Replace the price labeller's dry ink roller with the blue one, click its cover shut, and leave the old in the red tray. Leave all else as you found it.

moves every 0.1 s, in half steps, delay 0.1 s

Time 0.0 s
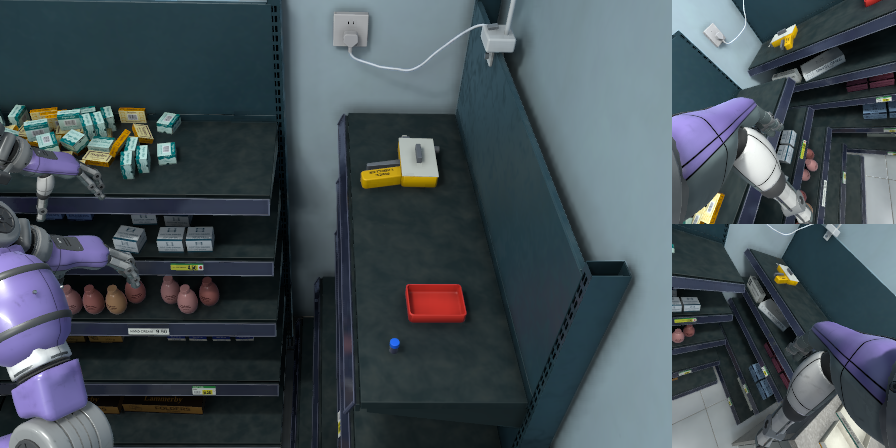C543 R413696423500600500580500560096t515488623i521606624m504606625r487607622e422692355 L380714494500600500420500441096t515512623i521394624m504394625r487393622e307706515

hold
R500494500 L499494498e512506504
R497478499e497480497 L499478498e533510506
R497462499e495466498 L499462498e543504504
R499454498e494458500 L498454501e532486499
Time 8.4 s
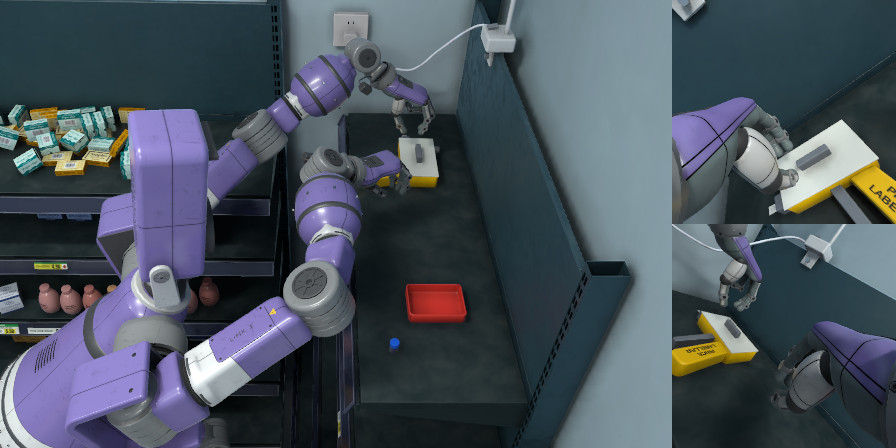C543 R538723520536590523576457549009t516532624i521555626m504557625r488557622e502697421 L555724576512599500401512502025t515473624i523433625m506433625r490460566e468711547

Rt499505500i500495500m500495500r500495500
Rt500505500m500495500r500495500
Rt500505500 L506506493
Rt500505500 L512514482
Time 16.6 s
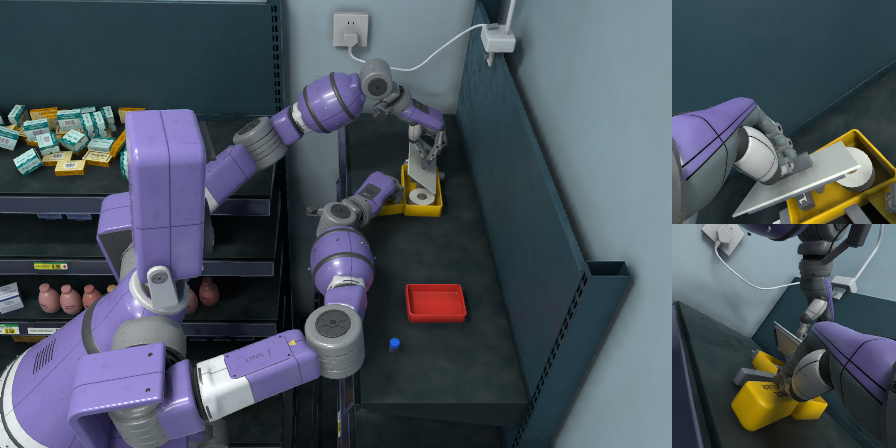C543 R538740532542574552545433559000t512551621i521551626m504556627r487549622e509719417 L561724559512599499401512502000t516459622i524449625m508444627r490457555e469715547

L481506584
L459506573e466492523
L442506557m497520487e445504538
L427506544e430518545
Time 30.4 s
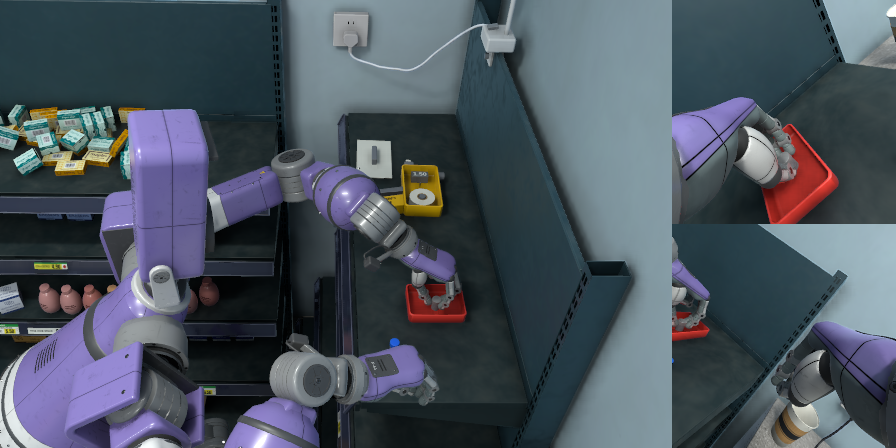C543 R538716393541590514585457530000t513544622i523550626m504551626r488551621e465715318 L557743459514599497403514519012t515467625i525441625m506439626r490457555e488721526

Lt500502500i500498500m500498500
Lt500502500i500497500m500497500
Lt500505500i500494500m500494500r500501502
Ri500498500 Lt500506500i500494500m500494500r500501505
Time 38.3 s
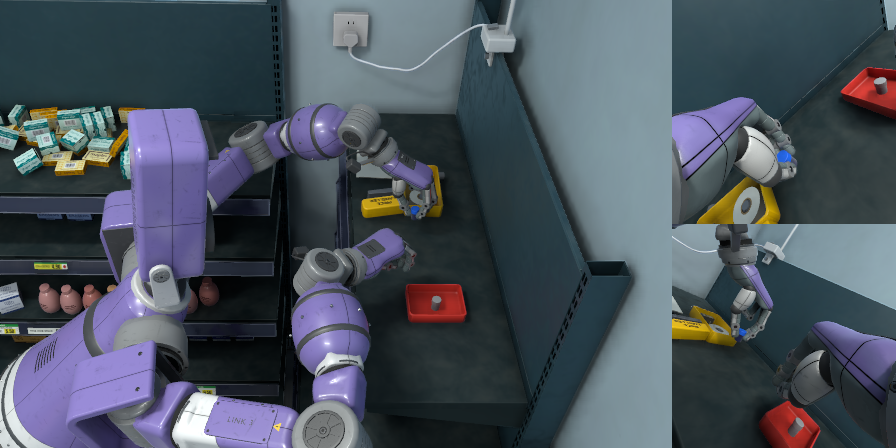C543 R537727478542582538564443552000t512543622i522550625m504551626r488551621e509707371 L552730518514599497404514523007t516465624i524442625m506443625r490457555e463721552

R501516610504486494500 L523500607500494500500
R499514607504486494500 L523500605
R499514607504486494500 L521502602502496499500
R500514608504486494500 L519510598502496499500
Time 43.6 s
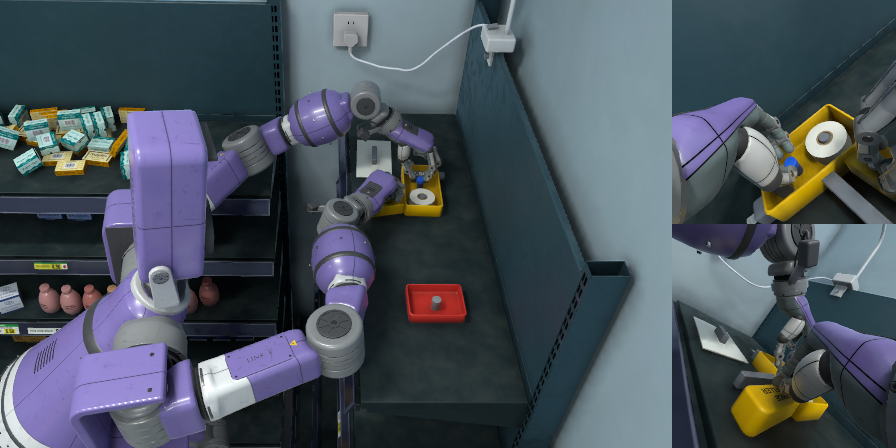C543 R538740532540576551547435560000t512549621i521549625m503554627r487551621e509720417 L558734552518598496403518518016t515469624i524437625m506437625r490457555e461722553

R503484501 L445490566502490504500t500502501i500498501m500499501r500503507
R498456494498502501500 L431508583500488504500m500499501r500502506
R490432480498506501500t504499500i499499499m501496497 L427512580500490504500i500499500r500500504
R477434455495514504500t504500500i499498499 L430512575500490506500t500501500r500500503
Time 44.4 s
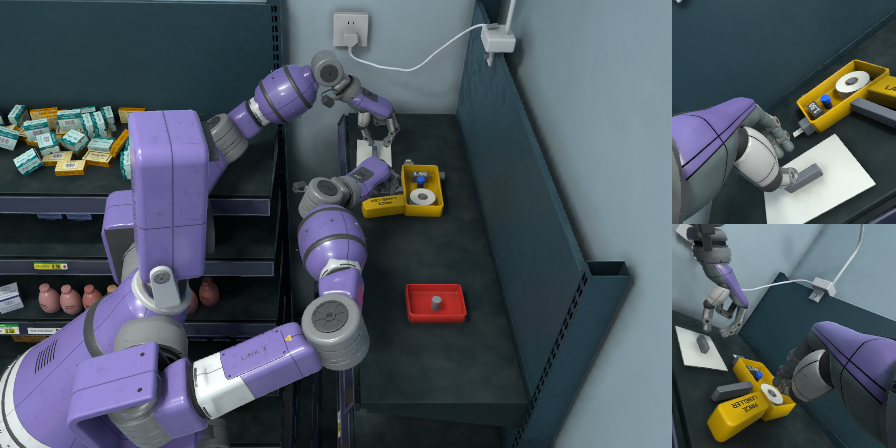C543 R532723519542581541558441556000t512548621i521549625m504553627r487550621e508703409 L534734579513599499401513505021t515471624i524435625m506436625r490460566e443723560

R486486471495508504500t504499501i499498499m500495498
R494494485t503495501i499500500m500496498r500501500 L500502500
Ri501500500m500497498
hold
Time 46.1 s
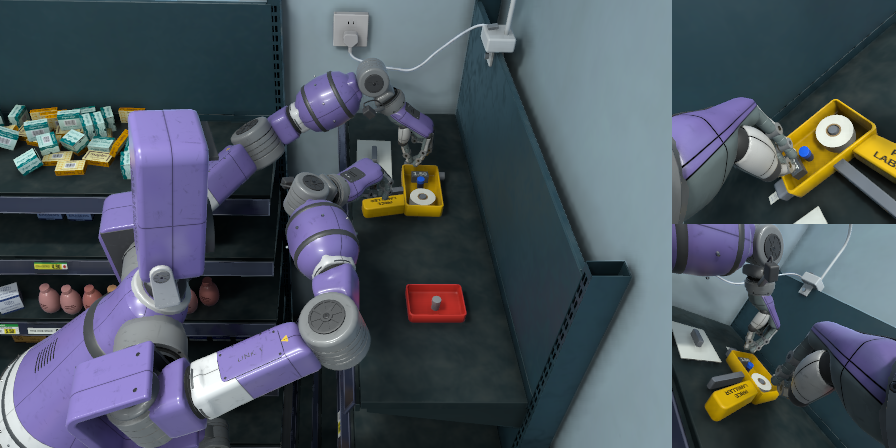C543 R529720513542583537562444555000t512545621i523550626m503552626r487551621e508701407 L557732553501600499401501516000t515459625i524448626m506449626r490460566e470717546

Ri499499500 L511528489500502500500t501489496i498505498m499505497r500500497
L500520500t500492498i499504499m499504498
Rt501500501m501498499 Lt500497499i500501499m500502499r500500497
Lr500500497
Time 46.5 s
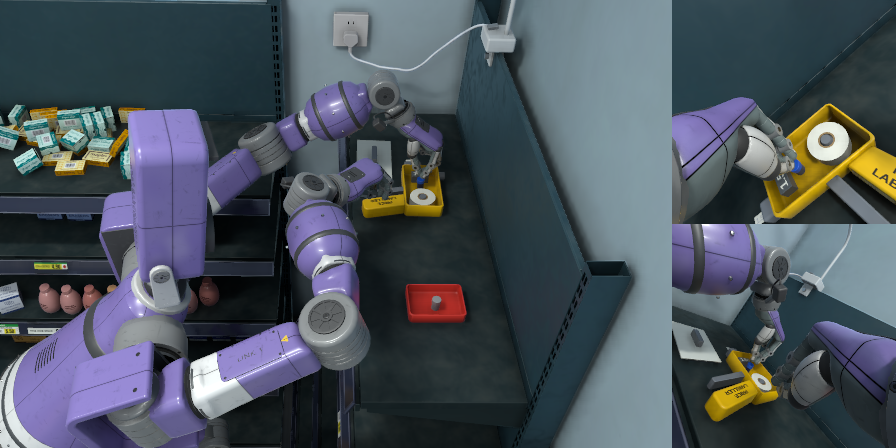C543 R529720514542583537562444555000t512543621i522549625m503551626r487551621e508701407 L559736551500600500402500518000t515458624i523449625m506450625r490460563e470719546

Lr500499498
Li499502500
L500506500
L502512499
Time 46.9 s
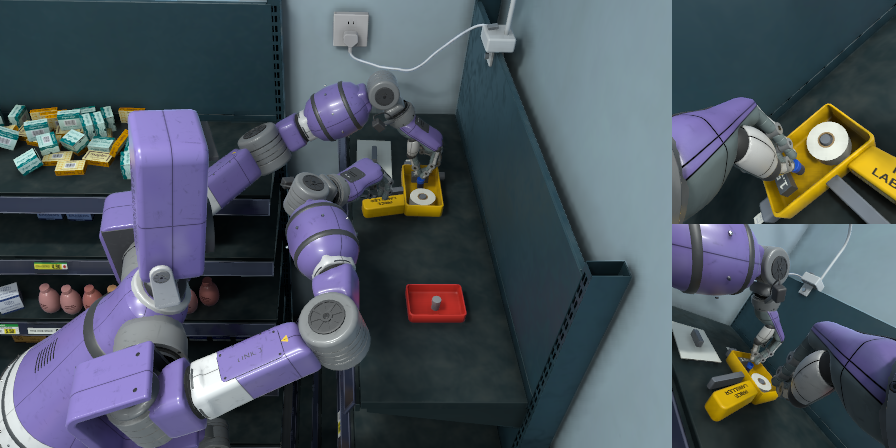C543 R529720514542583537562444555000t513543622i522549625m504551626r487551621e508701407 L559736551500600500402500518000t515458624i524448625m507450625r490459560e470719547

L502514499
L500512500
L501512502
L503514503t500495498m499502499
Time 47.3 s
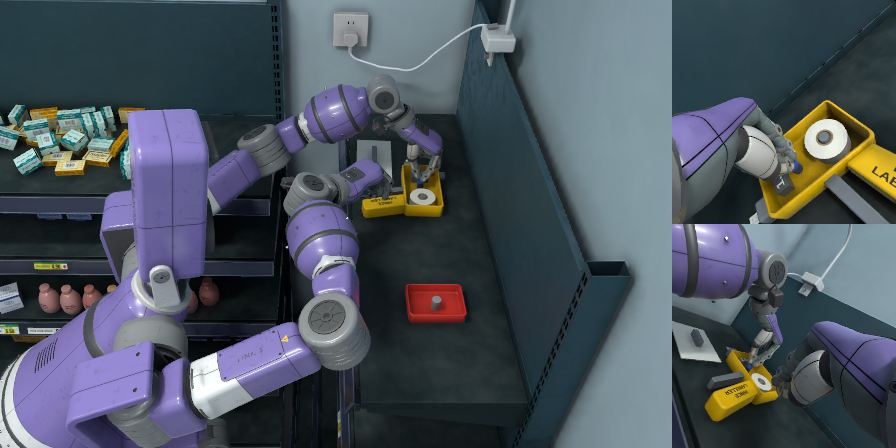C543 R529720513542583537562444555000t513543622i522549625m504551626r487551621e508701407 L560739551501600500402501518000t515459624i523449625m507450625r490459561e469720547

L506520504t501491497i499504498m499504498r500499499
L506524504t501491497m499506498r500499498
Lt501490497r500499498
Lt501489496i499505498m500505499r500499498
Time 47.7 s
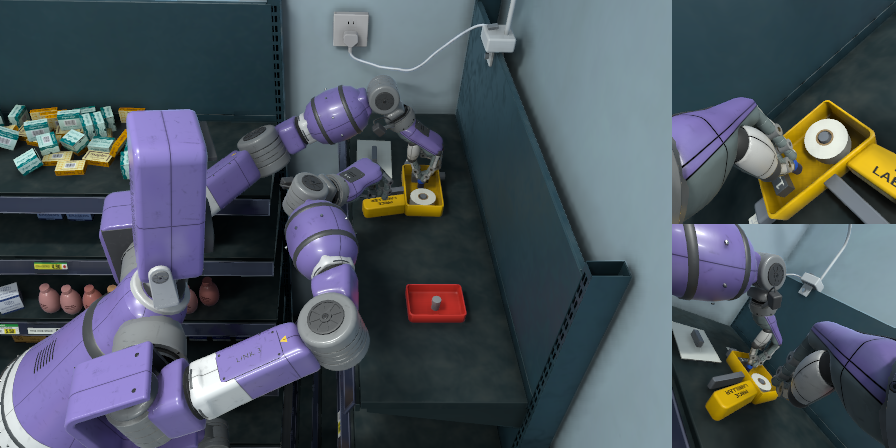C543 R529720513542583537562444555000t513543622i522549625m504551626r487551621e508701407 L560739551501600500402501518000t515459624i523449625m506453623r490458558e470721547

Lt501488496m500505499r500499498
hold
L502520504
L501506502
L499488503
L491458510500498500500r500500499
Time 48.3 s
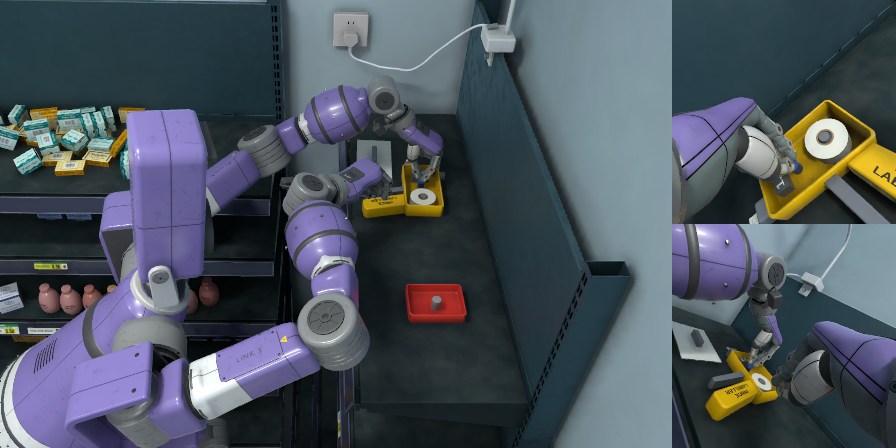C543 R529720513542583537562444555000t513543622i522549625m504551626r487551621e508701407 L560739551500600500402500518000t516459624i524449625m506454624r490457557e470720546

Re500502500 L479436522t500491497i499503499m500501498e490464502
Re497492499 L454458545500494494500t500490497i499504499
L434490569499490492500t500489496m499503497
L426512581498490490500i499505498m499504498
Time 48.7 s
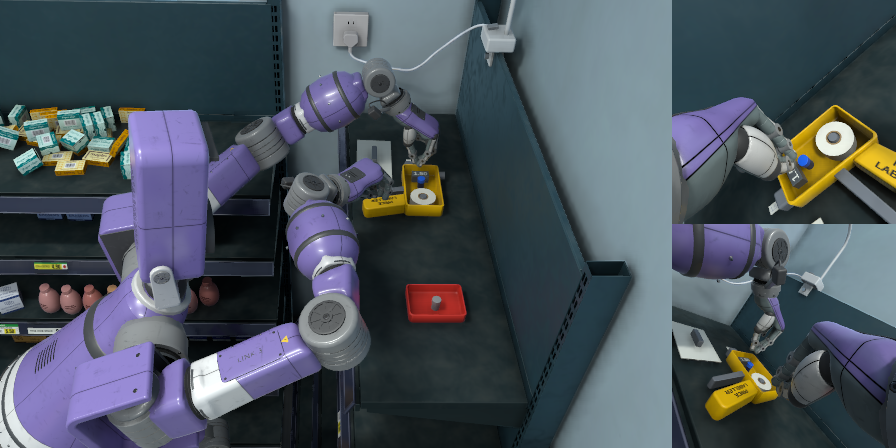C543 R529720513542583537562444555000t513543622i522549625m504551626r487551621e507700407 L553730558503600500401503514000t516457624i524449625m507451625r490457556e462717551

L427516578499490492500
L430514575499490492500
L436512566499492492500t500494498i499503499m500502499r500499499
L451510553498494494500t500498500i499501500m500501500r500500501
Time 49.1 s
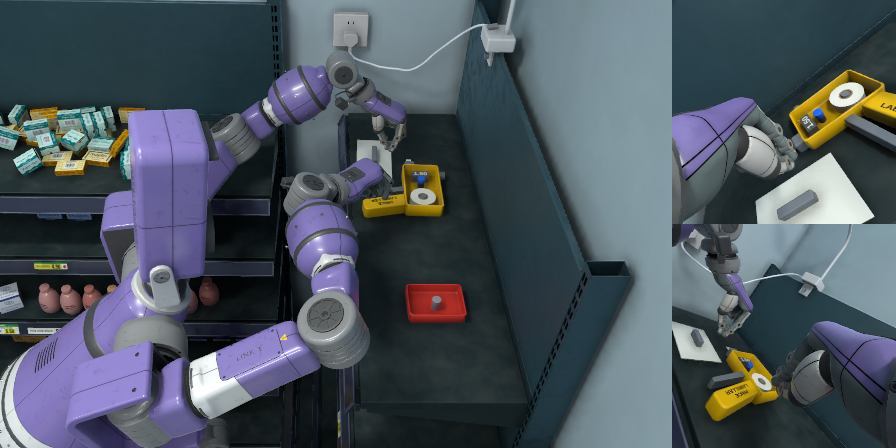C543 R529720513542583537562444555000t513543622i522549625m504551626r487551621e507700407 L538733574510600500401510507000t516457624i524449625m506451625r490457556e446722559

L467506535499496498500t500498499r500501502
L485504517r500502503
L495502504500500500500m500501499r500501503
hold
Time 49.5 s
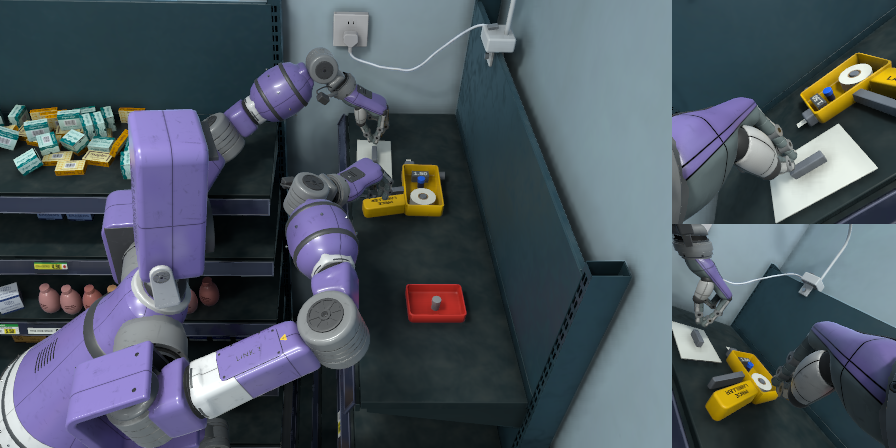C543 R529720513542583537562444555000t513543622i522549625m504551626r487551621e507700407 L532734580512599500401512505000t516458624i524449626m506451625r490458558e442723561

L500500500r500500502
hold
L503502497t500501500i500498500m500497501r500501502
Rt501500500 L502506495t499507500i501491500m500490500r500501504
L503508492t499512501i501488501m500485501r500501505
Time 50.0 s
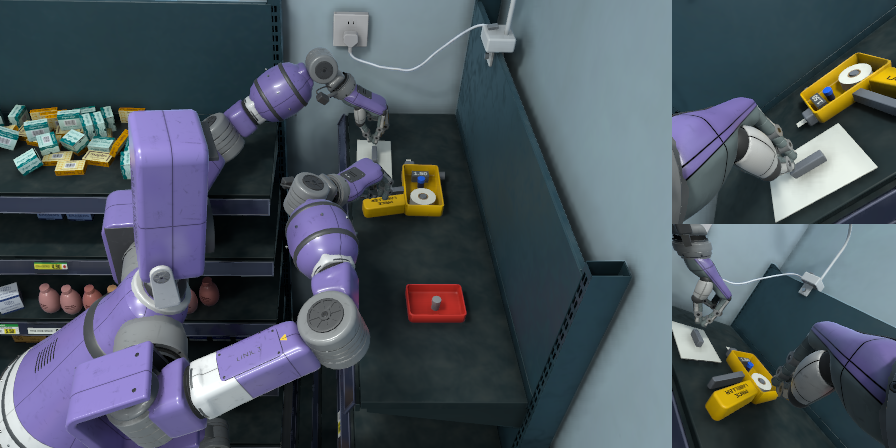C543 R529720514542583537562444555000t513543622i522549625m504551626r487551621e507700407 L533735580512599499401512505000t515460624i524446626m506448625r490459562e442723561

L503508492i500489500
L503508492t500507500
L501508493m500498500r500500501
L501506493
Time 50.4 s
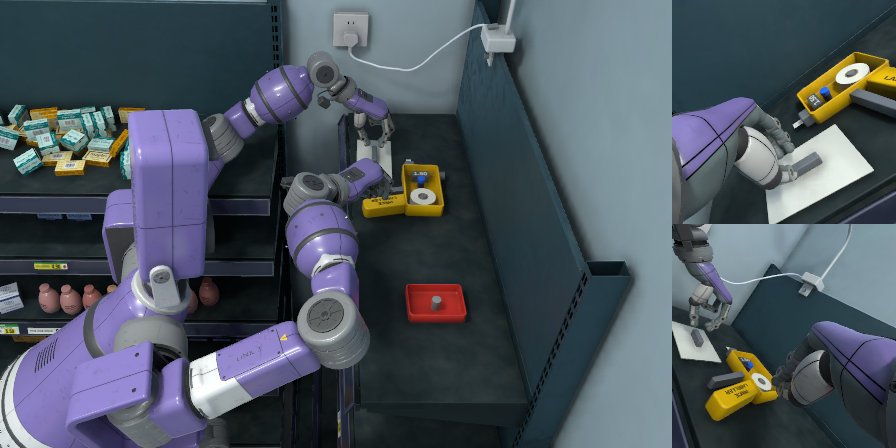C543 R529720514542583537562444555000t513543622i522549625m504551626r487551621e507700407 L533736578512599499401512505019t515470624i524436626m506436626r490460566e441724561

L502508495
L504514494
L502522495
L500526496
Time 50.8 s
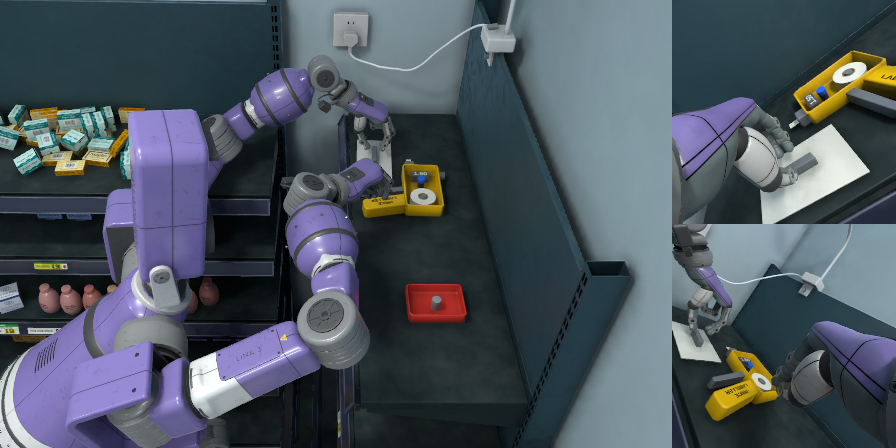C543 R529720514542583537562444555000t513543622i522549625m504551626r487551621e507700407 L534739577512599499401512505020t515471624i524436626m506435626r490460566e440725561

L500526500
L500516500
L500506500
Rt501500500
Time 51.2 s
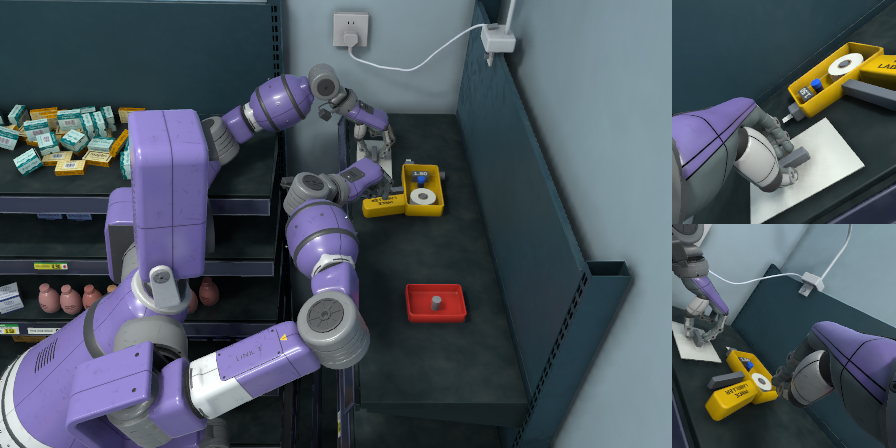C543 R529720514542583537562444555000t513543622i522549625m504551626r487551621e507700407 L534743577512599499401512505020t515471624i524436626m506435626r490460566e439726561

Rt501500500
Rt501500500 Lt500497500i500503500m500503500
Rt501500500 Lt500495500i500506500m500505500
Rt501500500 Lm500505500
Rt501500500 Lt500496500i500506500m500506500
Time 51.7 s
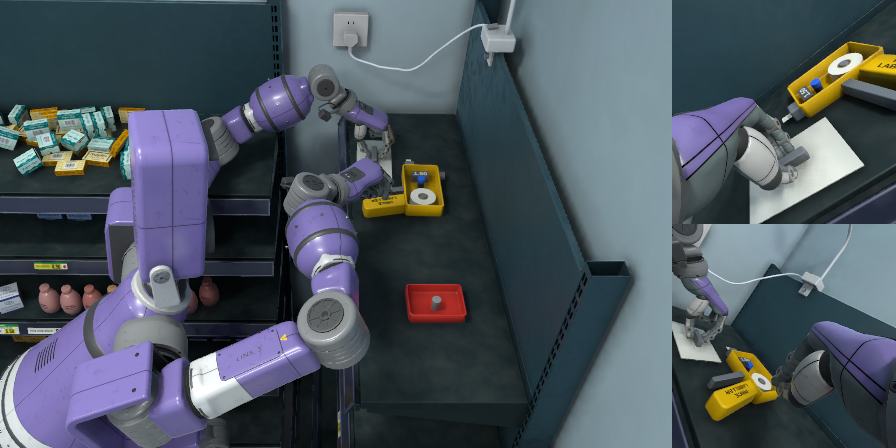C543 R529720514542583537562444555000t513543622i522549625m504551626r487551621e507700407 L534743577512599499401512505012t515467624i524440626m506440626r490460566e439726561

Rt501500500m500498499 Lt500496501i500506500m500506500
Rt501500500 Lt500501500i500501499m500503499
Rt501500500 Lt501494498i499503498m500502498r500500499
Lt501486495i499505498m500504497r500500497
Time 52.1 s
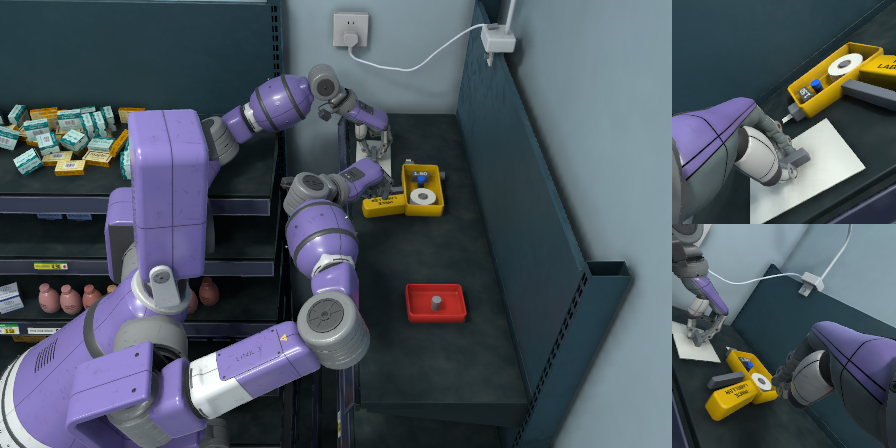C543 R529720513542583537562444555000t513543622i522549625m504551626r487551621e507700407 L534743577512599499401512505009t515467625i524443625m506443626r490460566e439726561

Lt502482493i498508497m500507496
Lt502484494r500500497
Lt502484495i498509497m499508497r500500497
Lm499508497
Lr500500497
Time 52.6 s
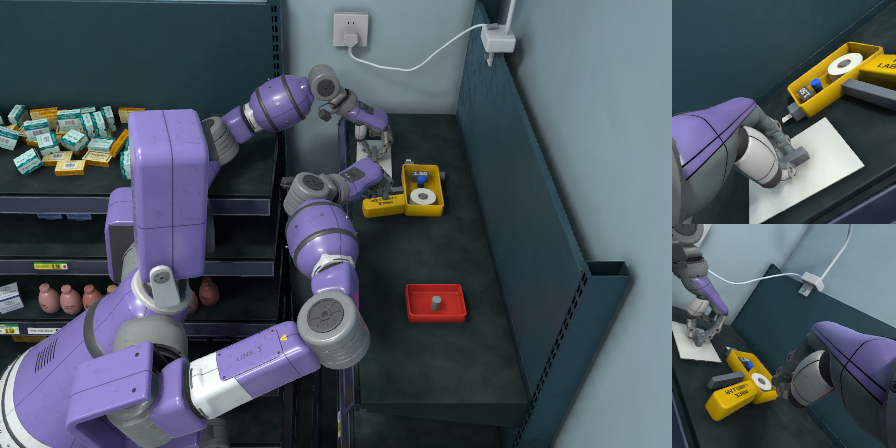C543 R529720514542583537562444555000t513543622i522549625m504551626r487551621e507700407 L534743577512599499401512505007t515465624i523443625m506443625r490460561e439726561

L500496500
L500484500t502484494r500499497
L501466497
L507440491e524476494
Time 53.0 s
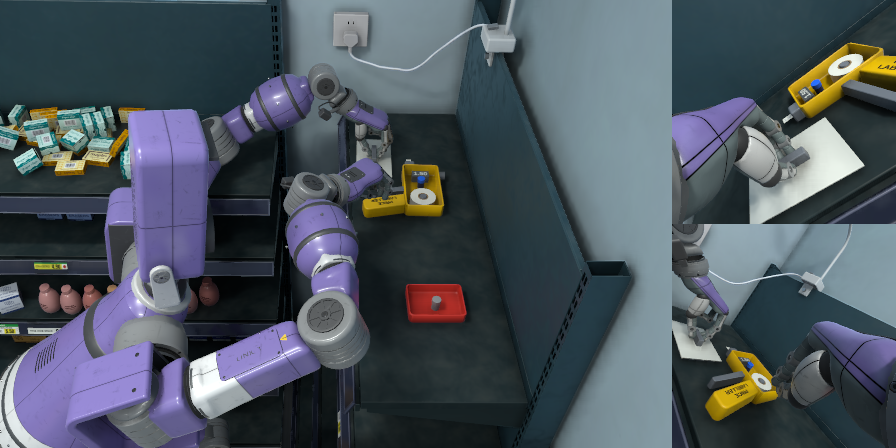C543 R529720514542583537562444555000t513543622i522549625m504551626r487551621e507700407 L534739577512599499401512505007t515465624i523443626m506443625r490459558e440725561

L517426480r500499498
L540448455
L562480431500498500500
L572498418
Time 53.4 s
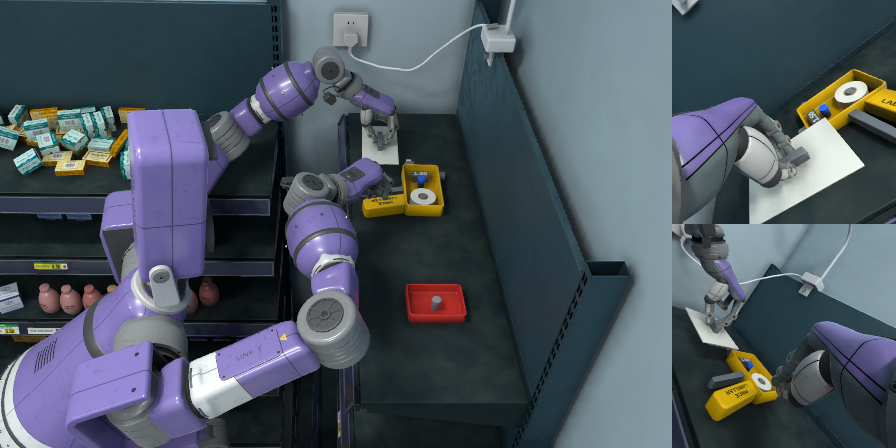C543 R529720514542583537562444555000t513543622i522549625m504551626r487551621e507700407 L542729568512599499401512504007t515465624i523443626m506443625r490458556e450721558

L573500415500498500500
L567502422
L561502429
L547508446e533494480
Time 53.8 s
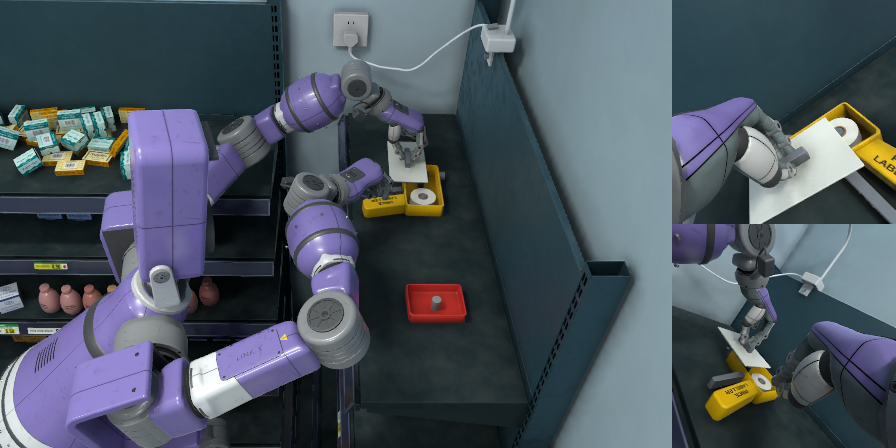C543 R529720513542583537562444555000t513543622i522549625m504551626r487551621e507700407 L555729553511599499401511503007t515465624i523443626m506443625r490458556e462720552

L529512466501498497500
L512510486
hold
hold
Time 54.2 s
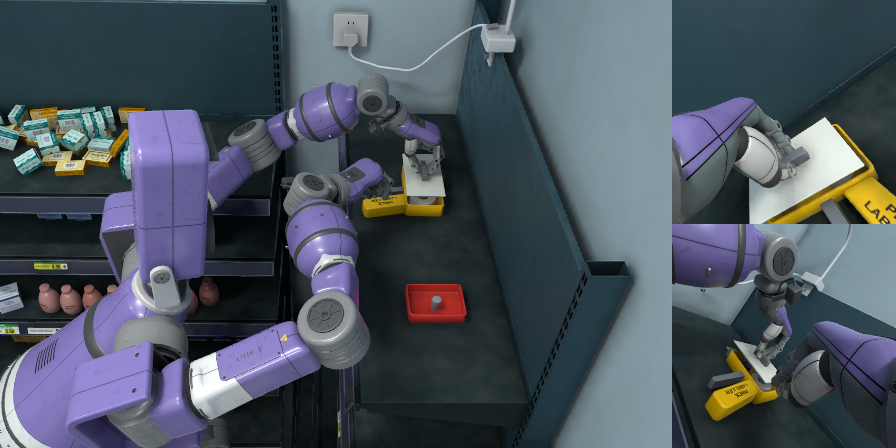C543 R529720514542583537562444555000t513543622i522549625m504551626r487551621e507700407 L560731547513599500401513502007t515465624i523443626m506443625r490458556e464720551

Rt501501500
hold
L498506494498502501500
L500512489
L500514489
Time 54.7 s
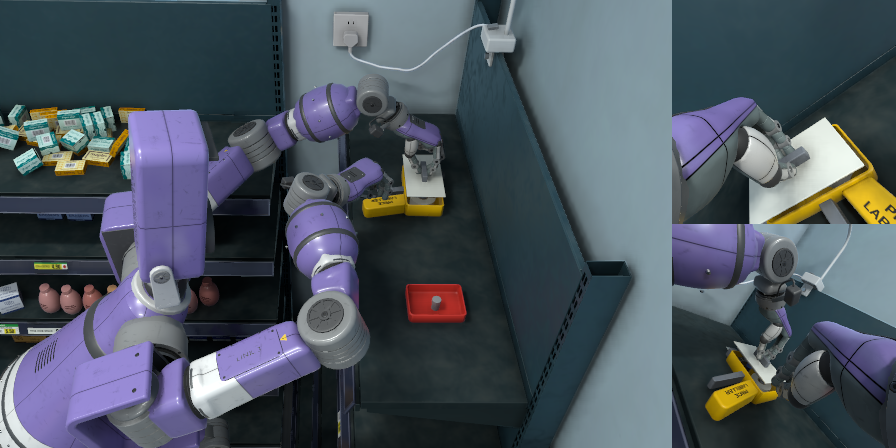C543 R529720514542583537562444555000t513543622i522549625m504551626r487551621e507700407 L560732546512599499401512503007t515465624i523443626m506443625r490458556e464721551

L501512491
L500512496499500503500
L499512498
L499512498
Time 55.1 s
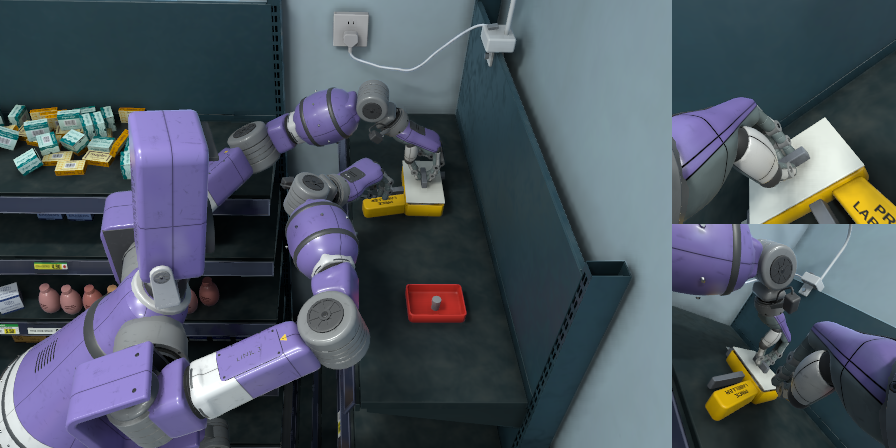C543 R529720514542583537562444555000t513543622i522549625m504551626r487551621e507700407 L560735545511599499401511503007t515465624i523443626m506443625r490458556e464722551

L500512500
L500516500
L500522500
L500522500
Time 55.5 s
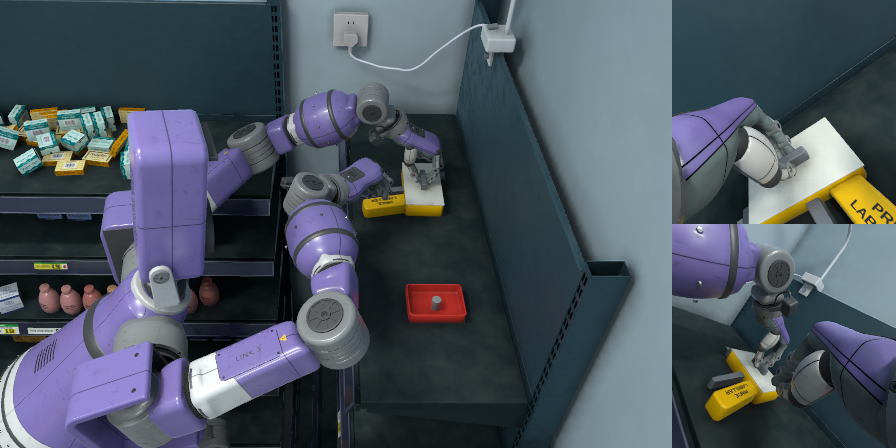C543 R529720513542583537562444555000t513543622i522549625m504551626r487551621e507700407 L560736545512599499401512503007t515465624i523443626m506443625r490458556e463723552

L501522502501500502500
hold
hold
L503528501
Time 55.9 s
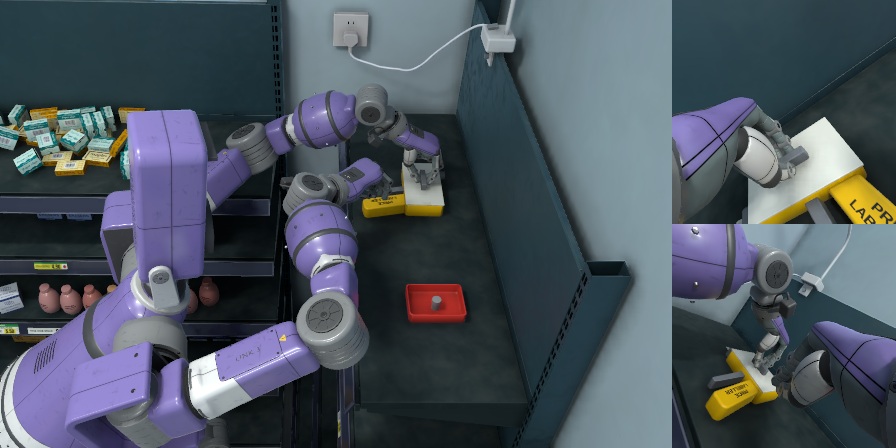C543 R529720513542583537562444555000t513543622i522549625m504551626r487551621e507700407 L560736544513599499401513503006t515465624i523443625m506443625r490458556e463723552

L503532501
L501536502
L501542502
hold
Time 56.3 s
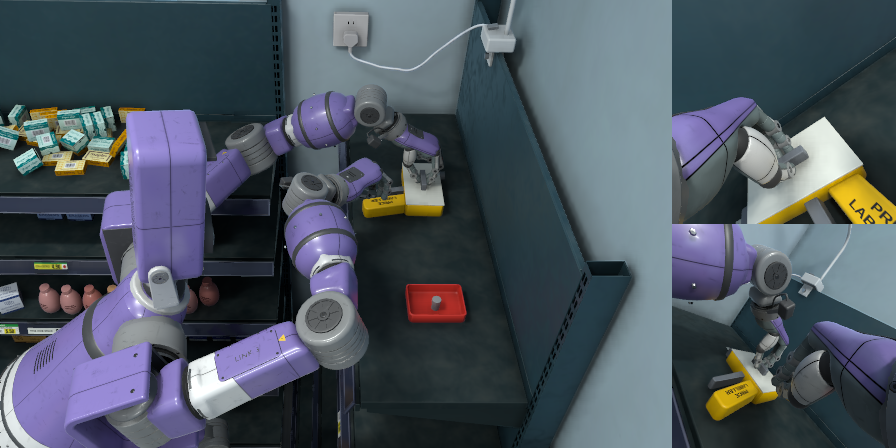C543 R529720513542583537562444555000t513543622i522549625m504551626r487551621e507700407 L560736544514599499401514503006t515464623i523443625m506443625r490458556e462723552

hold
hold
L503532501
L503524501
L503516501
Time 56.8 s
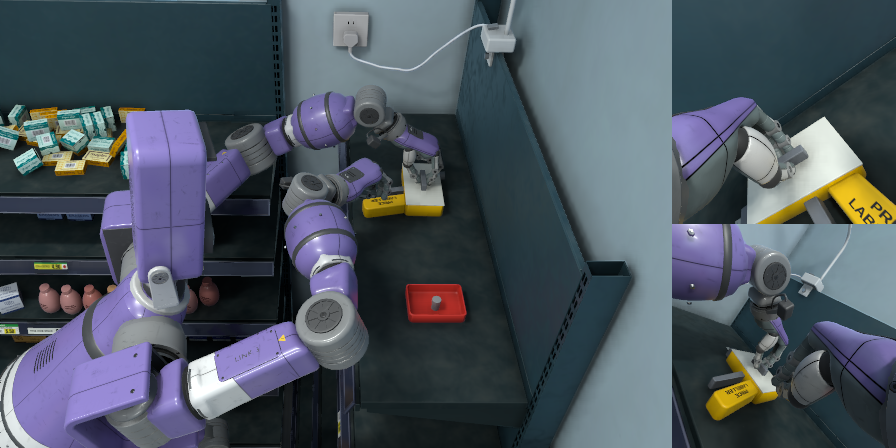C543 R529720513542583537562444555000t513543622i522549625m504551626r487551621e507700407 L560736544513599499401513503006t515464623i523443626m506442625r490458556e463723552

L503508501
L502502499
L500496500
L500496500
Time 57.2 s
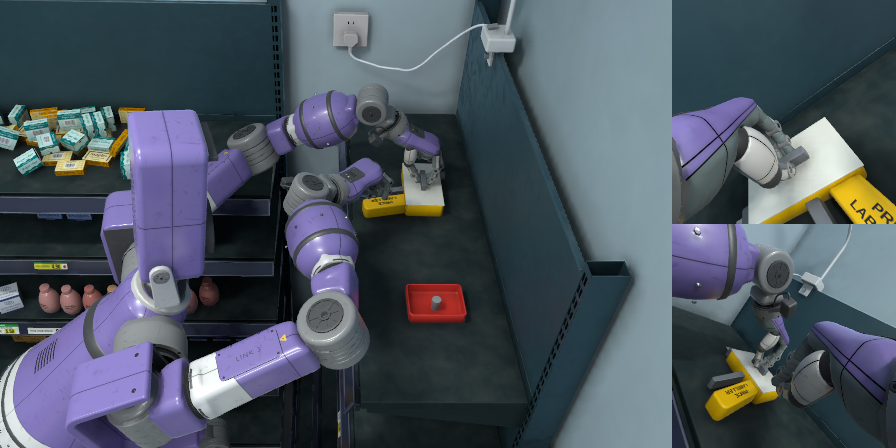C543 R529720513542583537562444555000t513543622i522549625m504551626r487551621e507700407 L560736544512599499401512503007t515465624i523443626m506443625r490458556e464723551

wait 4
L500498500
hold
L500498500
hold
hold
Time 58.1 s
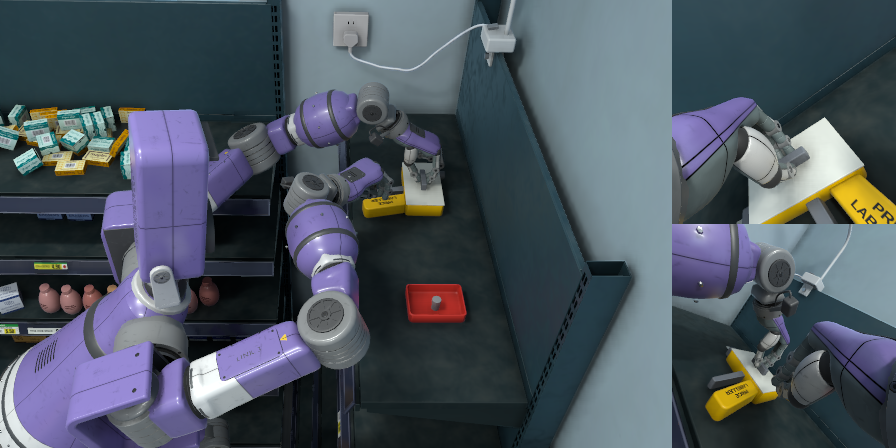C543 R529720514542583537562444555000t513543622i522549625m504551626r487551621e507700407 L560735545512599499401512503007t515465624i523443626m506443625r490458556e464722551

L501500513
L501502528
L499502544
L497500551
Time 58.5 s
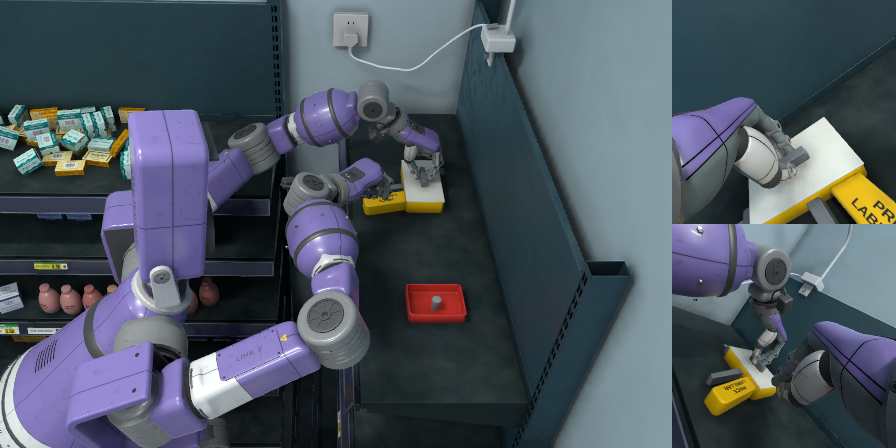C543 R529720514542583537562444555000t513543622i522549625m504551626r487551621e507700407 L560736550512599499401512503007t515465624i523443626m506443625r490458556e464722551

L499500555
L500500556t501483494r500499500
L501500558
L500500556
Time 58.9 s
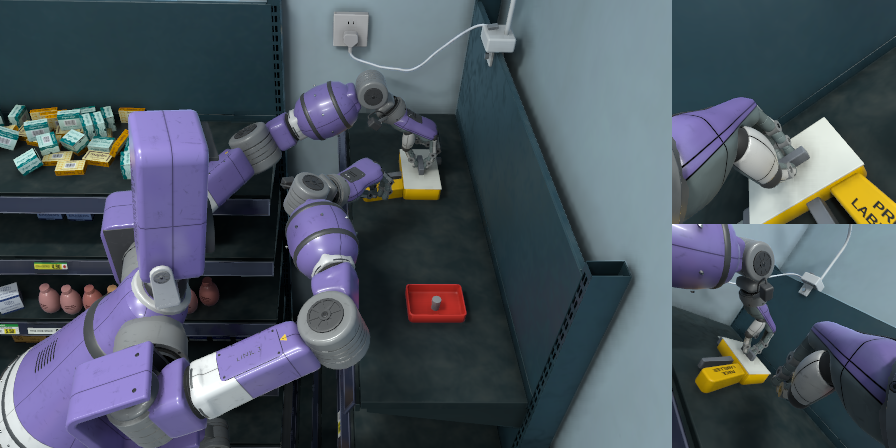C543 R529720514542583537562444555000t513543622i522549625m504551626r487551621e507700407 L560736562512599499401512503007t515465624i523443626m506443625r490457556e465721550

L500500548
L500500537
L500500520
L499500507
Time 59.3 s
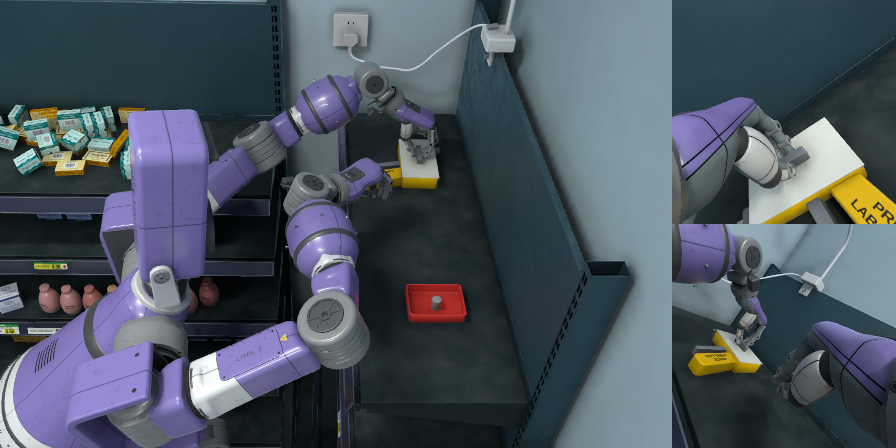C543 R529720514542583537562444555000t513543622i522549625m504551626r487551621e507700407 L560736570512599499401512503007t515465624i523443626m506443625r490457556e467719548

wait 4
L500502500
hold
hold
Lt500492497i499504498m500504498
L501504502t501500500i500501500m500501500
Lt500501500i500499500m500499500
Lt500501500i500498500m500498500
Lt500502500i500498500m500497500
